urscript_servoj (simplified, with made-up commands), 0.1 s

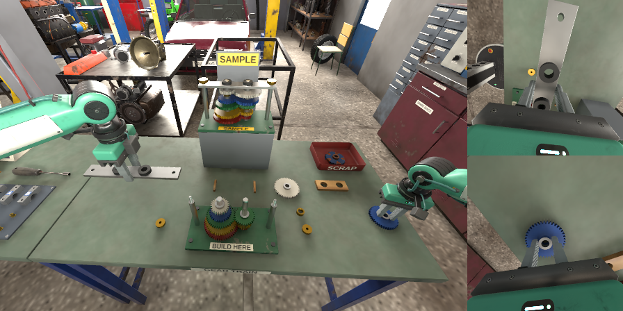R joints 73 86 -93 109 -98 72 -136, 446 -525 27, 0 0 -100, 35 94 0, 28. L joints 91 58 -82 117 94 -97 -34, 505 268 209, 0 0 -100, 100 -7 0, 39. Torso joints 655. Base. Camera 137 -4 601, 73 -2 -68, -3 -100 0
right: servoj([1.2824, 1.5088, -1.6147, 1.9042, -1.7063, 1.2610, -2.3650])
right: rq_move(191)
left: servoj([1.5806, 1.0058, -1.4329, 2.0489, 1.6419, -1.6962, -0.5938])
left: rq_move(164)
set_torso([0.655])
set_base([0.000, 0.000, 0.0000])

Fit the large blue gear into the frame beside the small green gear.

right: servoj([1.3022, 1.5208, -1.5887, 1.9324, -1.6943, 1.3018, -2.3670])
right: rq_move(255)
left: servoj([1.5815, 1.0074, -1.4319, 2.0507, 1.6432, -1.6967, -0.5936])
left: rq_move(186)
set_base([0.000, 0.000, 0.0001])
